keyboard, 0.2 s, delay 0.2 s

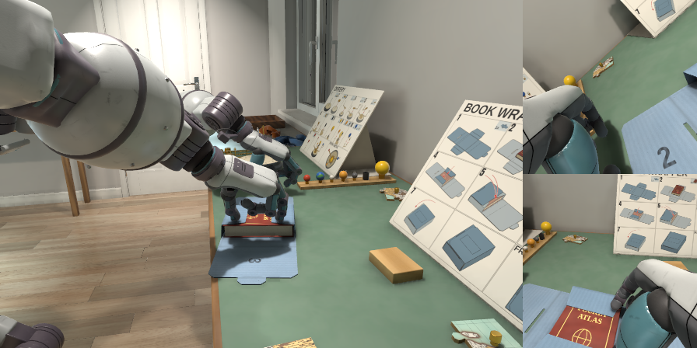R -19 293 697, 3 88 47, 100 1 -7, 41, tips 23 13 154, 22 105 154, 8 43 95. L 28 322 955, 8 99 12, -100 8 -3, 27, tips 24 -25 133, 25 -91 135, 8 -54 93. Base. Camera 1145, -1 28 96, 100 3 0

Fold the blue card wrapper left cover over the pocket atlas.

L> f1
